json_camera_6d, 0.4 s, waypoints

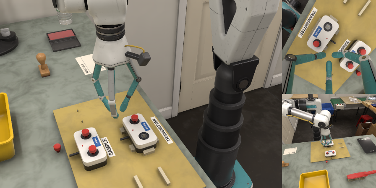R -61 39 762, 1 80 60, -88 29 -38, 17, tips 0 -16 199, 13 7 198, -12 7 198. Camera 587, -1 -79 -61
{"arm": {"position": [-0.061, 0.039, 0.762], "rotation": [0.475, 0.529, -0.703, -0.880, 0.291, -0.375], "gripper": 0.017, "thumb": [0.000, -0.016, 0.199], "index": [0.013, 0.007, 0.198], "middle": [-0.012, 0.007, 0.198]}}

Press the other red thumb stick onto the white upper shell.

{"arm": {"position": [-0.166, 0.071, 0.743], "rotation": [-0.247, 0.590, -0.769, -0.969, -0.146, 0.199], "gripper": 0.022, "thumb": [0.000, -0.017, 0.199], "index": [0.015, 0.009, 0.199], "middle": [-0.015, 0.008, 0.199]}}
